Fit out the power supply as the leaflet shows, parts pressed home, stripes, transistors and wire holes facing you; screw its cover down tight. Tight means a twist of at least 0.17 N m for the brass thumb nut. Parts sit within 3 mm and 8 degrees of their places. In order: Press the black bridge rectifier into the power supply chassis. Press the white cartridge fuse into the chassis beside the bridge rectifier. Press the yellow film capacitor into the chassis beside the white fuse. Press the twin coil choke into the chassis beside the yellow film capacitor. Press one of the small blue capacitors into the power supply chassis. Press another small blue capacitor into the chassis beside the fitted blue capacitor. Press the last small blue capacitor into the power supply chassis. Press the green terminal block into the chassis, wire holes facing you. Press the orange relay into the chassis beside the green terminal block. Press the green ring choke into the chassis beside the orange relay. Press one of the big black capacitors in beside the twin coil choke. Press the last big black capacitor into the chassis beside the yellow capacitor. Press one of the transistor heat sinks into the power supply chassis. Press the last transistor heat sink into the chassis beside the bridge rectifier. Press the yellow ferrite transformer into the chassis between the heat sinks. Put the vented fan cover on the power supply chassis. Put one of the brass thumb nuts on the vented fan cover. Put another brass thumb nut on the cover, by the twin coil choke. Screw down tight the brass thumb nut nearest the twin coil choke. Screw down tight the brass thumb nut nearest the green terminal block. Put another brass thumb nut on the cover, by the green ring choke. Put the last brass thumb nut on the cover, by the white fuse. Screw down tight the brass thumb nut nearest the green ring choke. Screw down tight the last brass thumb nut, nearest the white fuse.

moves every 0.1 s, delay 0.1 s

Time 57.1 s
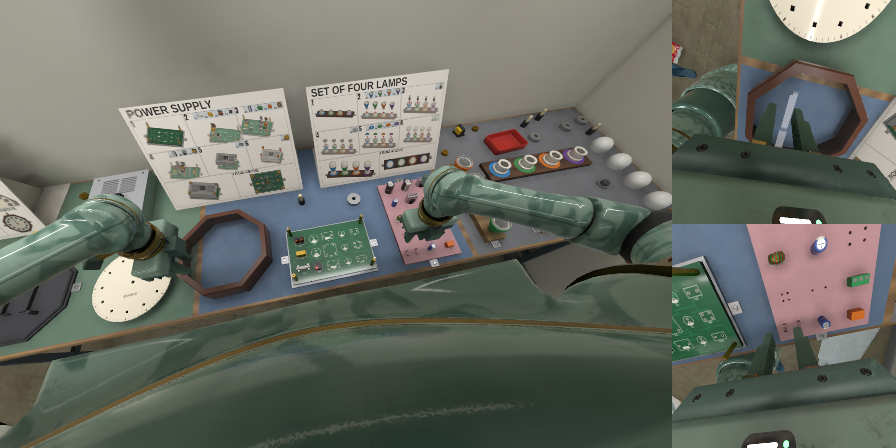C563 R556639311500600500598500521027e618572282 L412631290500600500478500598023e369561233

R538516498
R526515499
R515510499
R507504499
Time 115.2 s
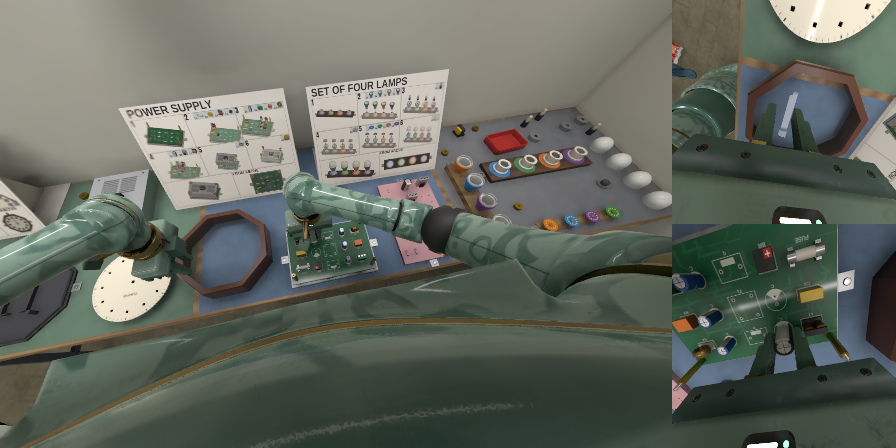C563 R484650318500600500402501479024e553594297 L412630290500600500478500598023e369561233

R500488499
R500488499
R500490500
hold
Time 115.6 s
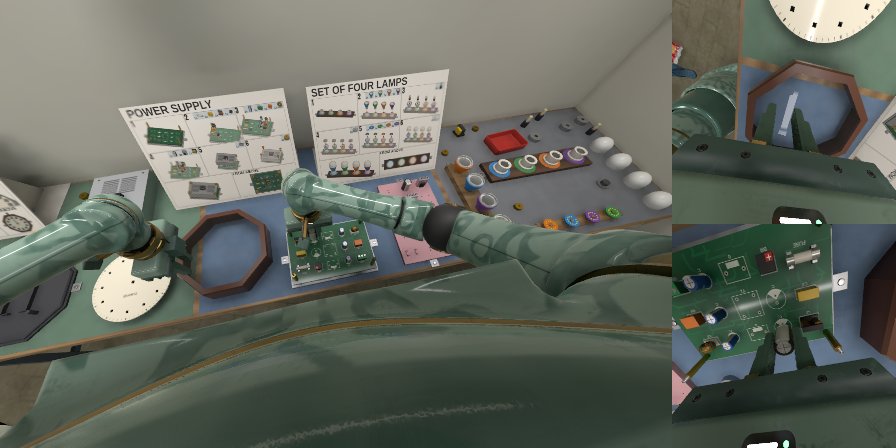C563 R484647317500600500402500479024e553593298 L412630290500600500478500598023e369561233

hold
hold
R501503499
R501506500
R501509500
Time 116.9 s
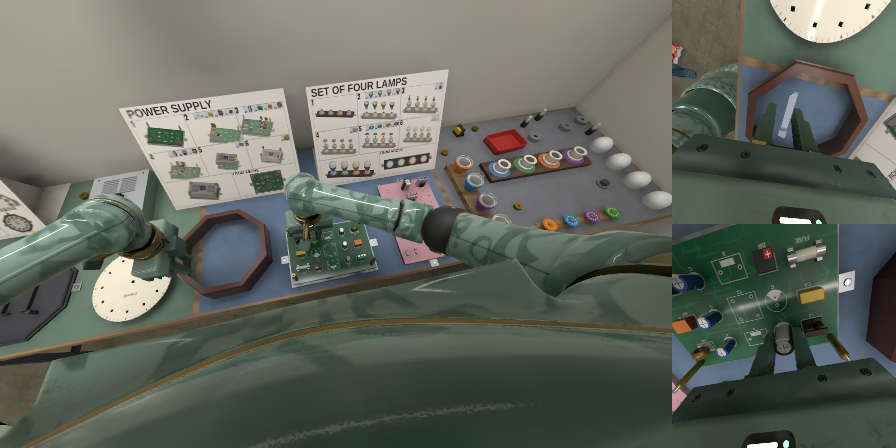C563 R484651318500600500402500479024e553594297 L412630290500600500478500598023e369561234

hold
R501502500
R501500500
R501499500
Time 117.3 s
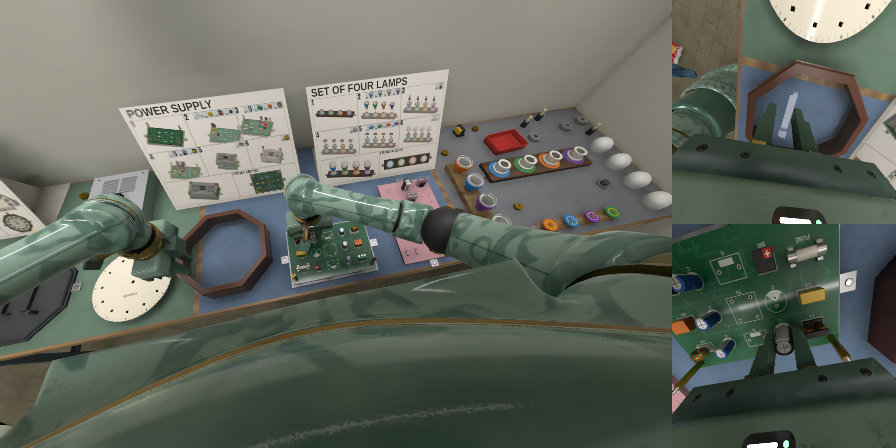C563 R484652318500600500402500479024e553594297 L412631290500600500478500598023e370561233

hold
hold
R501499500500500500510
R501499500500500500505
hold
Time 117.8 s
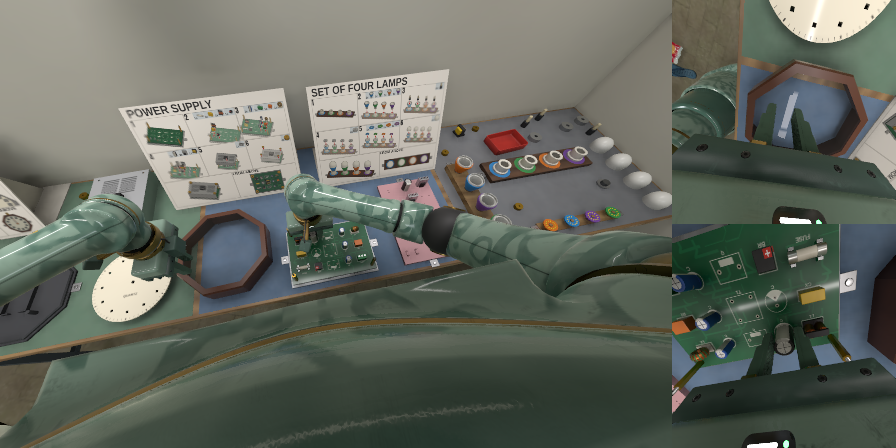C563 R484652318500600500402500479033e553594297 L412630290500600500478500598023e370561233

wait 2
R500499500
R500496499
R500492499
R500486500e500500501
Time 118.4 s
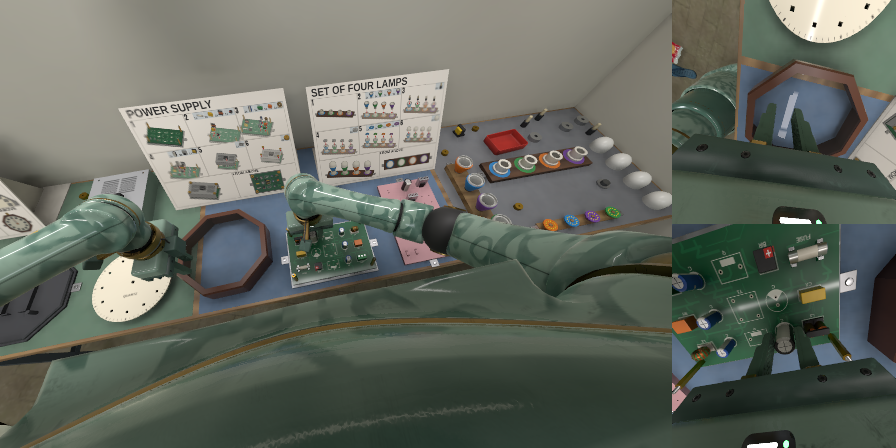C563 R484651317500600500402500479029e553594297 L412630290500600500478500598023e369561233

R500479500
R508473504
R521468513
R536473523500500500507
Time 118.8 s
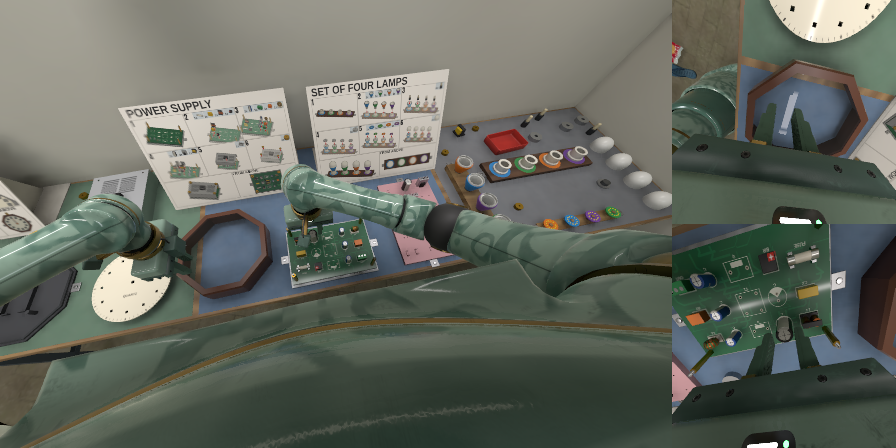C563 R485643318500600500402500479029e555593299 L412630290500600500478500598023e370561233

R547486530
R553497533e540493502
R555501534e539493499
R556501534e537492498
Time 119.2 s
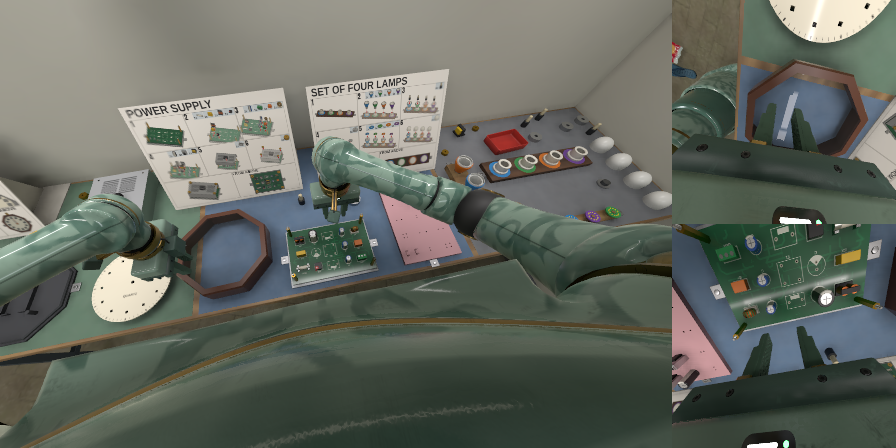C563 R502636329499600500402499479036e569589302 L412630290500600500478500598023e369561233

R555500534e534491498
R555500534
R554500534
R555500534
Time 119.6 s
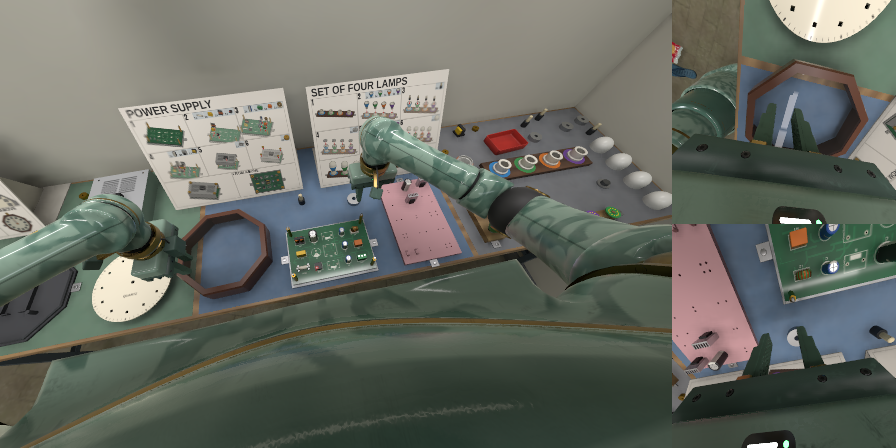C563 R525636344500600500402500479036e584585302 L412630290500600500478500598023e369561233

R555501535
R550505532
R544510528
R534512520
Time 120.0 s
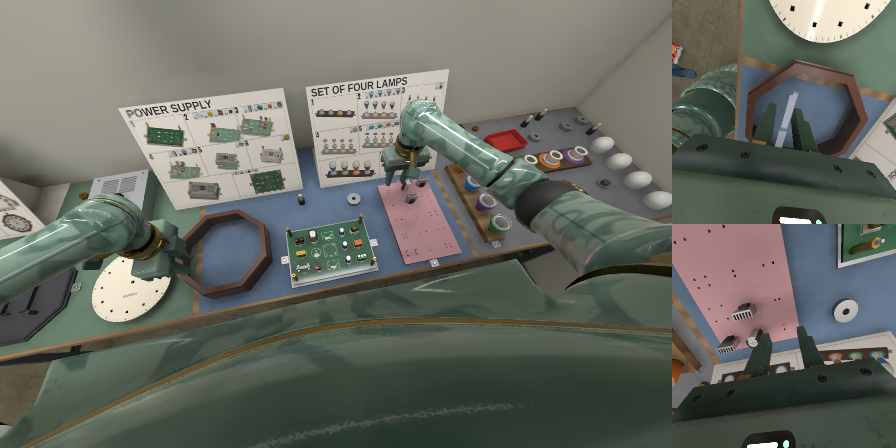C563 R547637358500600500402500479036e592580302 L412630290500600500478500598023e369561233

R522511514
R512507508
R504503503
hold
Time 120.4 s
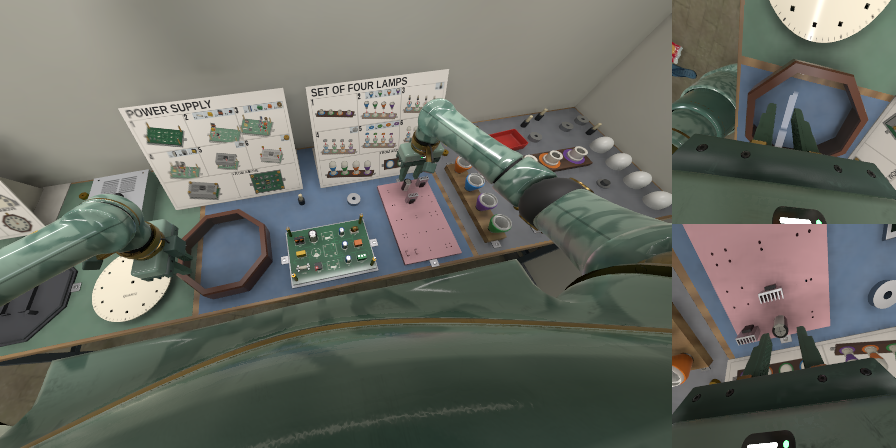C563 R558642365500600500402500479036e593580302 L412630290500600500478500598023e369561233

hold
hold
hold
R502505500
R503512499
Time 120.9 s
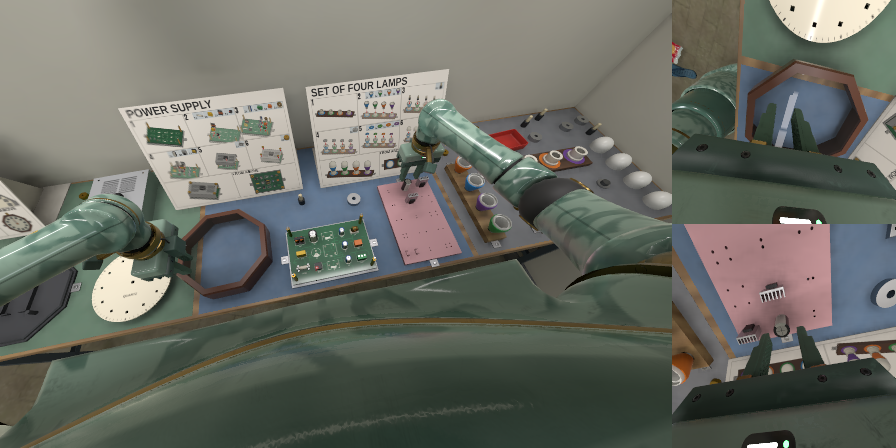C563 R558642365500600500402500479036e593580302 L412630290500600500478500598023e369561233

R502519499
R501522499
R501520500
R500514500500500500477
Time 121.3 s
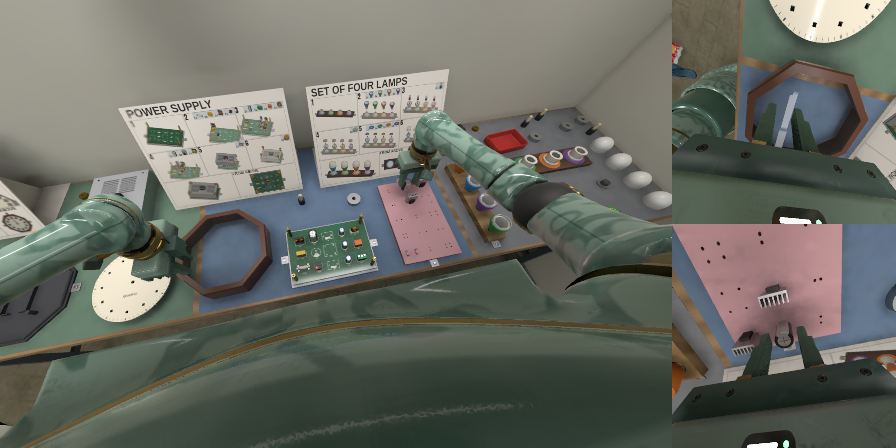C563 R559650365500600500402500479036e591582301 L412630290500600500478500598023e369561233

R500506500
hold
hold
hold
R500495499
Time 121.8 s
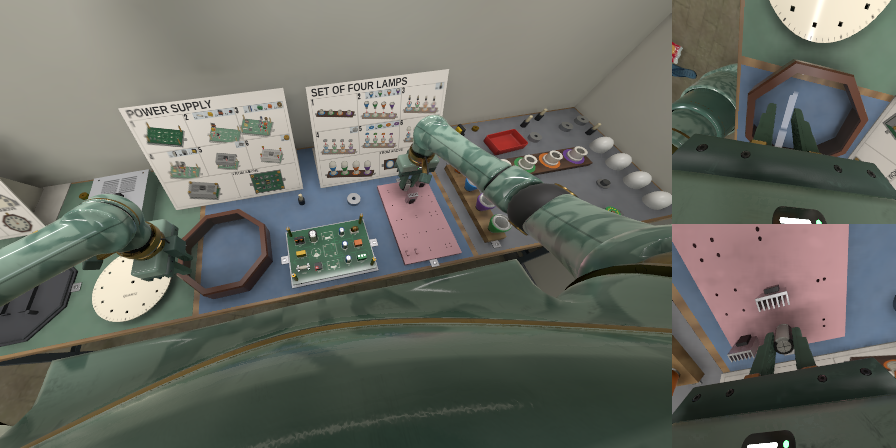C563 R559652365500600500402500479024e590583301 L412630290500600500478500598023e369561233

R500486499
R500472500
R498462499
R488457491
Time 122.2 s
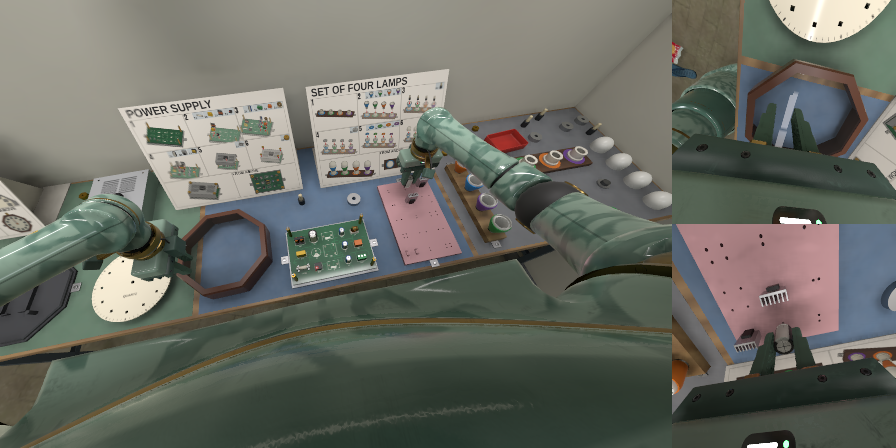C563 R559645365500600500402500479024e592581301 L412630290500600500478500598023e369561233

R476459480
R463473469e501501499
R453489462e492508498
R448499459e486511499
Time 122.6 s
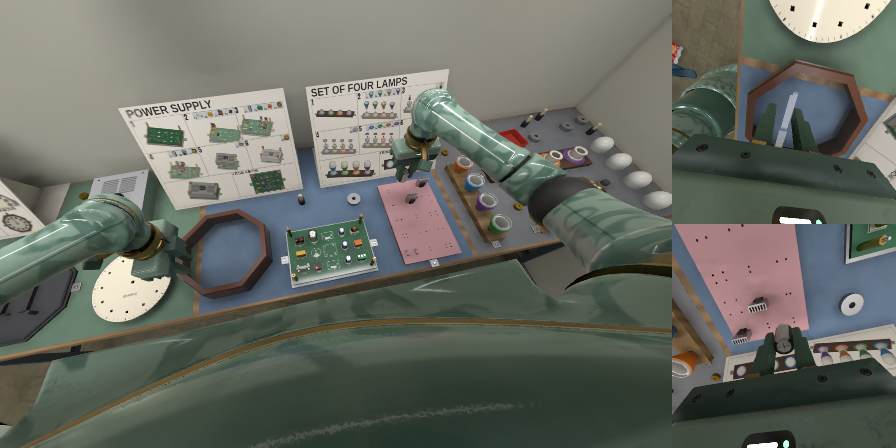C563 R548631356500600501402500479024e596578301 L412630290500600500478500598023e369561233

R448500459e482511501
R448501458
R448501458
R447500458
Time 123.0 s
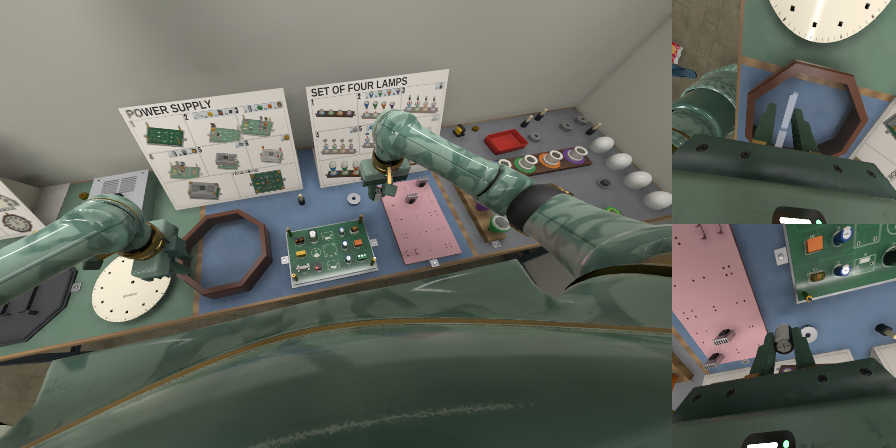C563 R526631339500600500402500479024e589583301 L412630290500600500478500598023e369561233

R448500459
R449500459e463511502
R449500459e459511500
R449501459e456509499
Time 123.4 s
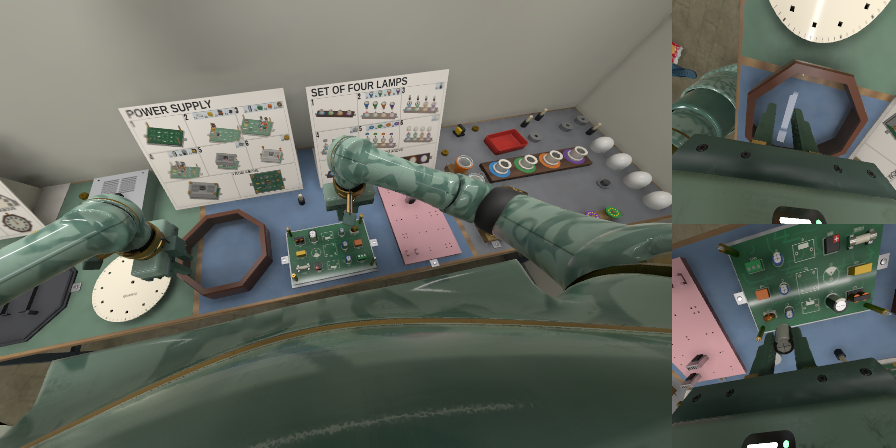C563 R505632322500600500402500479024e576587303 L412630290500600500478500598023e369561233

R451504461e456508497
R464517471e467513488
R479530483
R492530493
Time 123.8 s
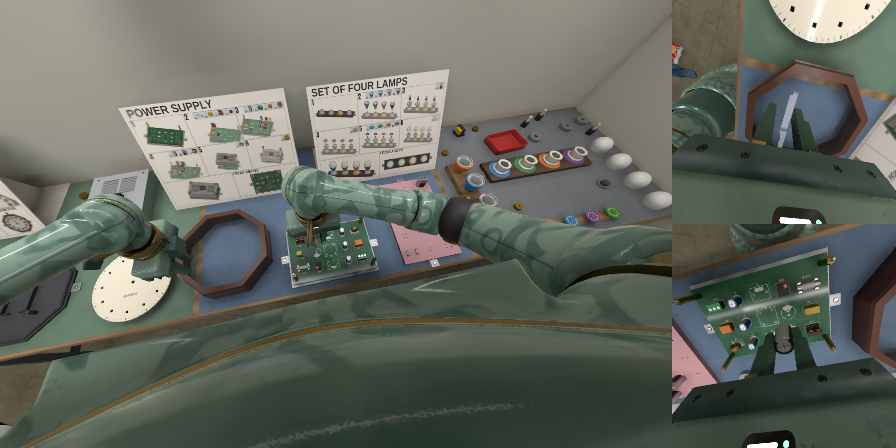C563 R488637308501600500402501479024e559591301 L412631290500600500478500598023e370561233

R499523498
R501512500500500500500
hold
hold
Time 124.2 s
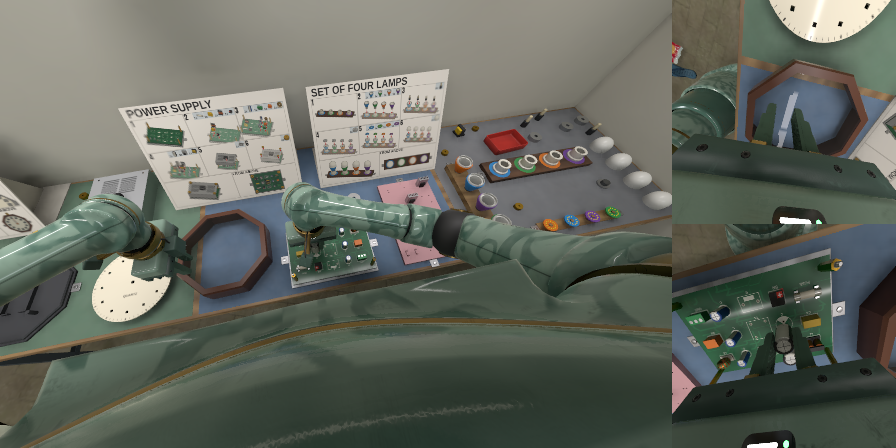C563 R486645307500600500402500479024e557595296 L412630290500600500478500598023e369561233

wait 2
R500504500
R500508500
R500511499
R501511499501500501500
